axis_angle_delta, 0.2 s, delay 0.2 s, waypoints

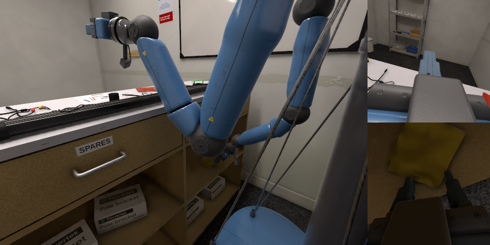R 426 -274 446, 56 -13 -82, -23 -97 0, 56. L 576 322 1145, 97 20 12, 20 -98 0, 0. Camera -40 567 1041, 64 -69 -34, -74 -67 -2

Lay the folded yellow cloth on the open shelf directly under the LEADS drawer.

right position: -0.1 -0.3 0.0; rotation: -0.04 -0.05 1.00 8.0
left position: 0.0 0.0 0.1; rotation: 0.71 0.68 0.15 0.4
